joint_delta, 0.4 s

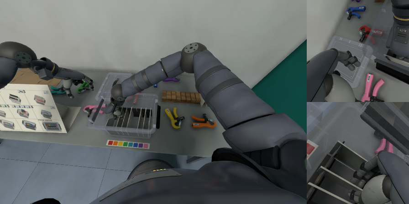R joints 94 3 -117 90 84 -40 23, 445 114 78, -8 -20 -98, 34 91 -22, 8, tips 15 29 125, 22 52 125, 4 52 124, -10 40 66, -21 39 59. L joints 84 58 -76 100 93 -74 -10, 532 244 245, -11 15 -98, -61 77 19, 75, tips 15 -2 124, 24 -92 125, 6 -92 125, -10 -40 66, -21 -39 59. Torso joints 678. Base. Camera 122 -17 621, 57 -14 -81, -24 -97 0

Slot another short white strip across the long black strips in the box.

R524510522517522477493501t500500500i500500500m500500500r500500500l500500500 L500500500501500500500499t500499501i500500501m500500500r500500500l500500500 B500500500
